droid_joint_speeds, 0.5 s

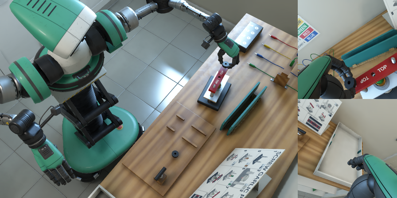R joints 8 116 29 115 104 -72 37, 457 -299 1168, 0 0 -100, 100 0 0, 96, tips 15 -12 123, 21 106 124, 4 106 125, -13 107 122, -28 104 102. L joints 71 91 -43 98 76 -75 28, 496 520 1062, 2 0 -100, -94 -35 -2, 21, tips 15 -27 124, 24 -64 125, 6 -62 125, -10 -43 56, -22 -42 51. Torso joints 222. Base. Camera 935 -289 2223, -39 32 -86, 65 76 -2

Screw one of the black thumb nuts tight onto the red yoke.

[0.00, -0.01, 0.00, 0.00, 0.00, 0.00, 0.00, 0.00, 0.000, 0.000, 0.000, 0.000, 0.000, 0.000, 0.000, 0.000, 0.000, 0.000, 0.000, 0.000, 0.000, 0.000, 0.000, 0.00, 0.02, 0.00, 0.01, 0.02, 0.00, -0.01, 0.93, 0.000, 0.000, 0.000, 0.000, 0.000, 0.000, 0.000, 0.000, 0.000, 0.000, 0.000, 0.000, 0.000, 0.000, 0.000, 0.000, 0.000, 0.000, 0.000]
